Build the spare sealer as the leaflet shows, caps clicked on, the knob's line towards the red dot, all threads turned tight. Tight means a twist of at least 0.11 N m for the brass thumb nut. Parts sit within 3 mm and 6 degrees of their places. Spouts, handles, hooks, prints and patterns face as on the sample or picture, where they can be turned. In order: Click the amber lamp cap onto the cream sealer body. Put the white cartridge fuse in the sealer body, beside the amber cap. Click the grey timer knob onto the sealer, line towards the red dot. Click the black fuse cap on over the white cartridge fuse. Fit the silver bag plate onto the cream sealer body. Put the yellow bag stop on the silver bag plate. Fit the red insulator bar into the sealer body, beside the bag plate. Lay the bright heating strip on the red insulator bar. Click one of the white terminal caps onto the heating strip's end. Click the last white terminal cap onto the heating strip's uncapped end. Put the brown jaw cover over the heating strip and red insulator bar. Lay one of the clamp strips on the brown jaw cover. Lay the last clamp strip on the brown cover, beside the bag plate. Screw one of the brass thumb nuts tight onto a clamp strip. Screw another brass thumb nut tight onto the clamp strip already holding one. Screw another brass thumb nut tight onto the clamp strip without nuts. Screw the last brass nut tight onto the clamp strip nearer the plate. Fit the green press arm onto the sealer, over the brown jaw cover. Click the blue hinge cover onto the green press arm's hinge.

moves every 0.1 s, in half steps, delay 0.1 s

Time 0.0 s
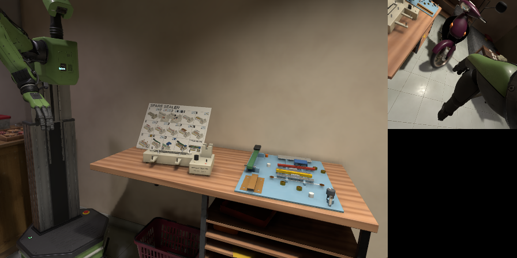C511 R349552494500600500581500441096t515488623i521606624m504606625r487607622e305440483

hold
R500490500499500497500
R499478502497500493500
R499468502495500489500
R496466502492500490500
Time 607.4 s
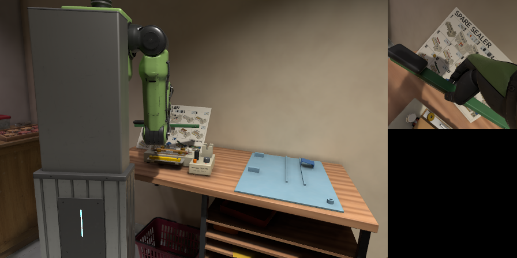C511 R464559563499600501503499600020t515525624i520560626m504560625r488560621e467554480

B482500471
R502496494 B471501454
B467501448
B471501455
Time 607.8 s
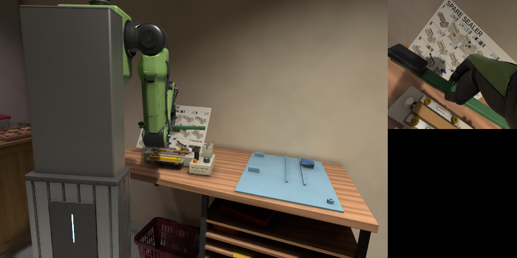C511 R474559552499600500512500599020t515525624i520560626m504560625r488560621e469554471

B481501471
hold
R497502512
R500500507
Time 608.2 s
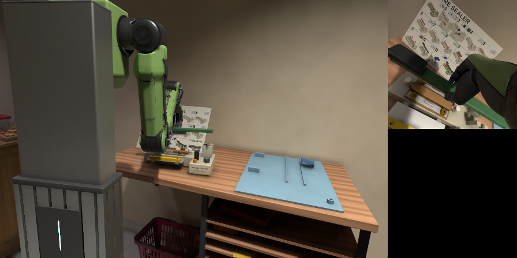C511 R480559540499600501520499598020t515525624i520560626m504560625r488560621e470554457

hold
hold
hold
hold
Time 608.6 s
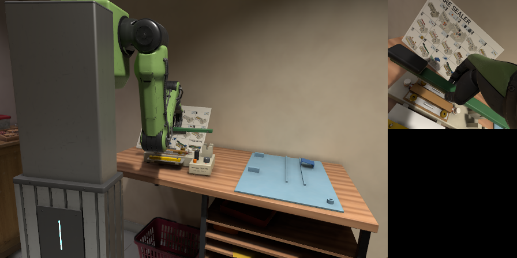C511 R480559541499600501519499598020t515525624i520560626m504560625r488560621e470554458

hold
R500494500
R499480497e500484500
R498464499e500466500
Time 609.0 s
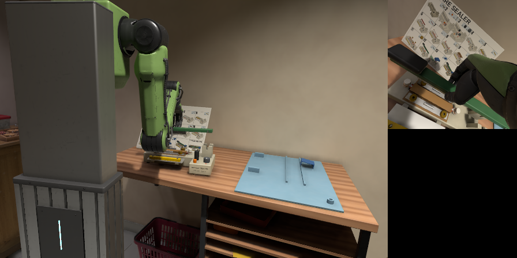C511 R480558541499600501519499598020t515525624i520560626m504560625r488560621e470554458

R499452502e499454502
R500454500e499454502
R500462500e499460497
R499478497e499476497
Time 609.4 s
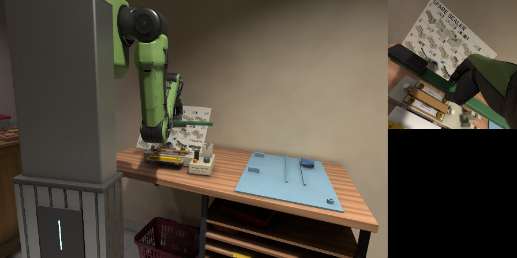C511 R480549541499600501519499598020t515525624i520560626m504560625r488560621e470546459

hold
hold
hold
R499496502
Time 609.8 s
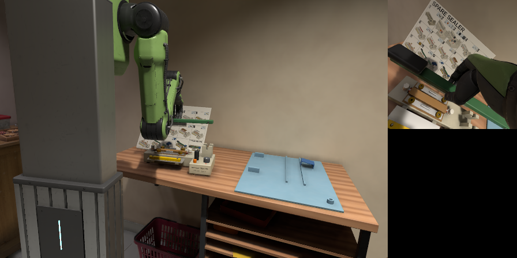C511 R480548541499600501519499598020t515525624i520560626m504560625r488560621e470543458

hold
R500510500
R500528500
R500546500501498498500
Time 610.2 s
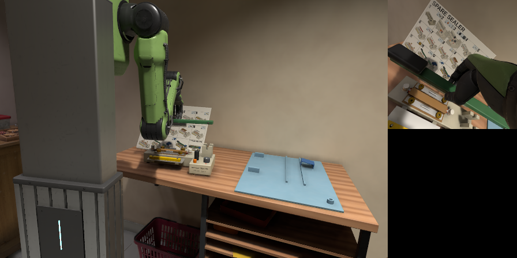C511 R480549541499600501519499598020t515525624i520560626m504560625r488560621e470543458

R500554500
R498560499503498499500
R497562501503498499500
R498558499
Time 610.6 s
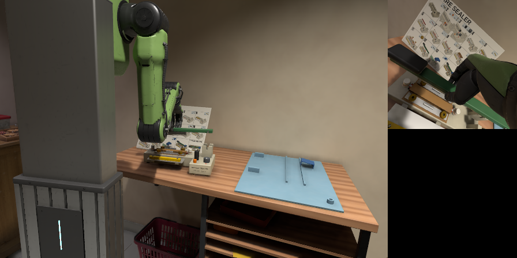C511 R480561541500600502518498598020t515525624i520560626m504560625r488560621e469543451

R500552500501498498500
R500542500
R500532500
R498516499
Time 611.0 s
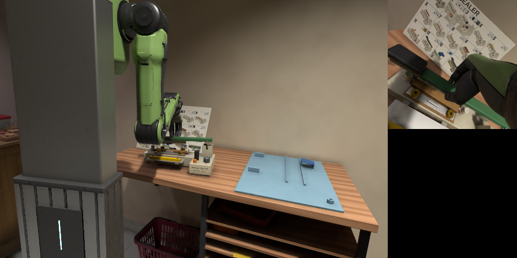C511 R480572541501600502517498599020t515525624i520560626m504560625r488560621e468543446

R498504499
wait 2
R500498500
hold
R500498500502500501500
hold
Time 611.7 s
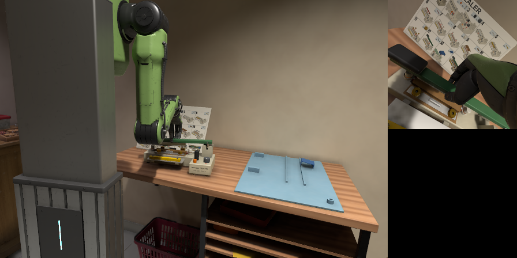C511 R480573541501600502517497599020t515525624i520560626m504560625r488560621e468543445

R500502500502502501500
R500506500
R500510500500500500500
R500510500
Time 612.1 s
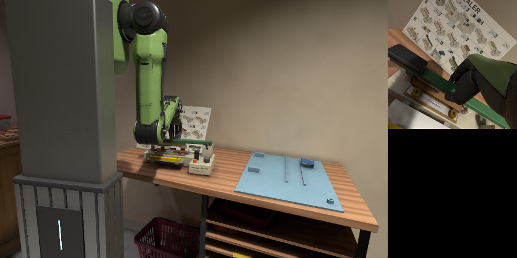C511 R480574541500600503518497598020t515525624i520560626m504560625r488560621e468543445

R498512499
R499512497
R498510499t499529490i500481492m500492497r500497499
R500510500
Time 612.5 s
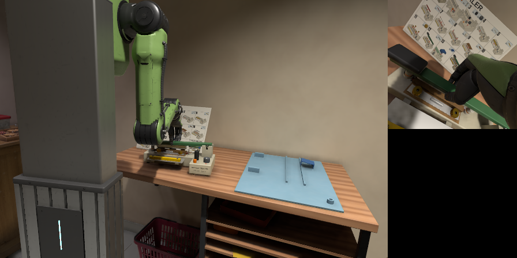C511 R480577541500600503518497598020t515525624i520560626m504560625r488560621e467543444

hold
R500502500
Rt500529490i499482493
hold
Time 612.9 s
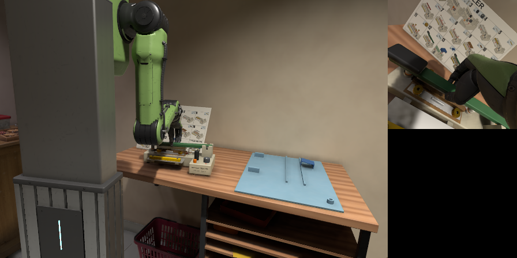C511 R480579541500600503518497598020t515525624i521560626m504560626r487560621e467543444

Ri499483493
Rt499523493i499486494m501493497r500498499
R498500499t498519495i499488496m500494498
Rt498516496i500489496m500495498r500499500
R500502500t498515496i500490497m500496498
R500502500t499514497i500491497
